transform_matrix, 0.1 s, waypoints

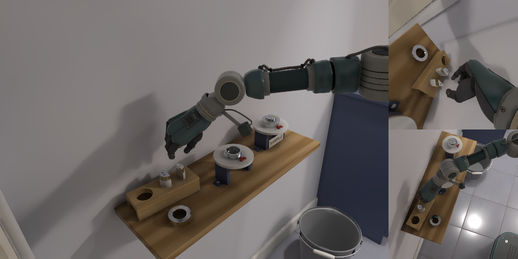R 706 -4 127, 47 -4 -88, 10 99 1, 16, tips 15 25 124, 15 68 126, 6 43 74, -10 40 66, -22 39 60. Camera 153 361 573, 69 -52 -50, -63 -77 -7
matrix: -0.875 0.102 0.474 0.706 0.095 0.995 -0.038 -0.004 -0.475 0.012 -0.880 0.127; gripper: 0.016; thumb: 0.015 0.025 0.124; index: 0.015 0.068 0.126; middle: 0.006 0.043 0.074; ring: -0.010 0.040 0.066; little: -0.022 0.039 0.060

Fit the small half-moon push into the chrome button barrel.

matrix: -0.874 0.060 0.482 0.706 0.054 0.998 -0.025 -0.001 -0.483 0.004 -0.876 0.126; gripper: 0.015; thumb: 0.015 0.025 0.125; ring: -0.010 0.040 0.065; little: -0.021 0.039 0.059
